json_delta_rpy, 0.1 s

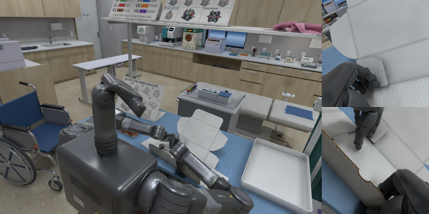R 434 -58 18, -5 0 -100, 100 8 -5, 0, tips 16 36 123, 21 50 125, 4 47 122, -11 44 119, -28 49 110. L 563 50 26, 15 -25 -96, -98 -12 -12, 49, tips 15 -14 125, 23 -77 126, 4 -79 126, -12 -80 122, -27 -81 110. Base. Camera -287 -373 788, 75 48 -45, 56 -83 4

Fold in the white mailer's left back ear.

{"left": {"position": {"x": -8.1, "y": 4.1, "z": 8.2}, "rotation": {"roll": -1.6, "pitch": -0.2, "yaw": -2.6}, "grip": 0.52}}
